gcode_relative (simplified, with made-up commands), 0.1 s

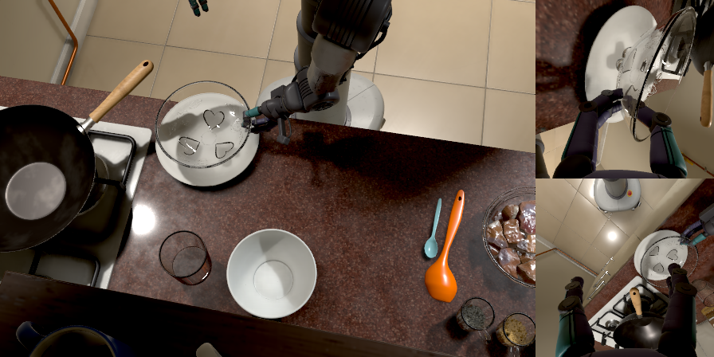R 323 41 263, 0 0 -100, 0 100 0, 83, tips 0 -50 96, 8 49 97, -8 49 97. L 336 213 65, 63 -39 -67, 57 -36 74, 0, tips 0 4 95, 8 -5 96, -8 -5 96. Camera 531 677 1034, -16 -34 -93, -83 56 -6

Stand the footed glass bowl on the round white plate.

G4 P0
